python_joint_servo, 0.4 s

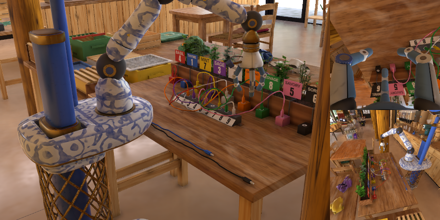R joints 33 32 -8 85 6 62 -94, 463 -326 1040, 3 0 -100, 64 77 2, 64, tips 0 -40 146, 35 20 146, -35 20 147. Torso joints 577. Base. Camera -529 -1229 1505, 52 77 -38, 82 -57 -4
arm.servo_j([0.584, 0.555, -0.147, 1.491, 0.105, 1.078, -1.639])
arm.gripper.move(0.064)
arm.move_thumb(0.000, -0.040, 0.146)
arm.move_index(0.035, 0.020, 0.146)
arm.move_middle(-0.035, 0.020, 0.147)
torso.move(0.577)
base.move(0.000, 0.000, 0.000)

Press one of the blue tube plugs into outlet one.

arm.servo_j([0.700, 0.475, -0.089, 1.659, 0.039, 0.991, -2.046])
arm.gripper.move(0.065)
arm.move_index(0.034, 0.021, 0.146)
